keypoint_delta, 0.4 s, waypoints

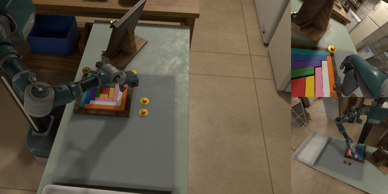R -93 1077 846, 0 100 -2, 68 1 74, 13, tips 18 27 107, 17 67 108, 6 43 74, -10 40 66, -21 39 60. Base. Camera 1144, 0 81 59, 100 1 0

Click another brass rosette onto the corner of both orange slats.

R575520454493500503507500501t500500500i500500500m500500500r500500499l500500500 B500500500
